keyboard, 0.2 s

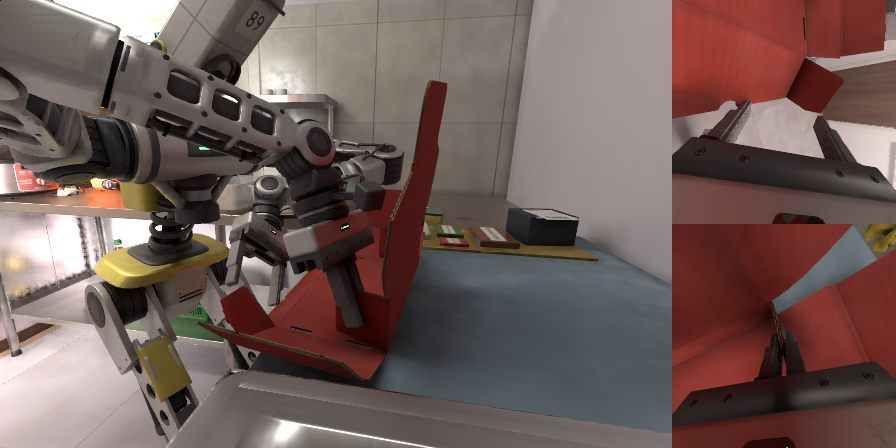R 27 204 367, 32 93 -19, -58 3 -81, 7. L -132 237 507, 1 65 -76, -55 -64 -54, 86. Base. Camera 249, 0 24 97, 100 -1 0

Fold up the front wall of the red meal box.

L> x3
